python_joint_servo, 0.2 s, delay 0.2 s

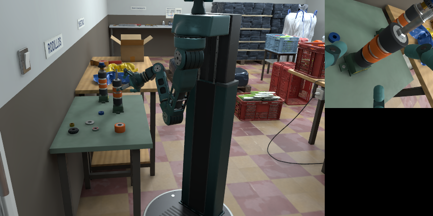R joints 110 15 132 55 -102 68, 50 -475 187, 1 -90 -43, -97 -11 21, 88, tips 0 -59 152, 43 25 152, -43 25 152. Torso joints 547. Base. Camera 1015 725 636, -68 -64 -36, -69 73 2
arm.servo_j([1.923, 0.264, 2.310, 0.967, -1.773, 1.180])
arm.gripper.move(0.088)
arm.move_thumb(0.000, -0.059, 0.152)
arm.move_index(0.043, 0.025, 0.152)
arm.move_middle(-0.043, 0.025, 0.152)
torso.move(0.547)
base.move(0.000, 0.000, 0.000)

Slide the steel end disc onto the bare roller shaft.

arm.servo_j([1.814, 0.234, 2.213, 0.775, -1.914, 0.510])
arm.gripper.move(0.080)
arm.move_thumb(0.000, -0.050, 0.153)
arm.move_index(0.041, 0.023, 0.152)
arm.move_middle(-0.041, 0.023, 0.152)
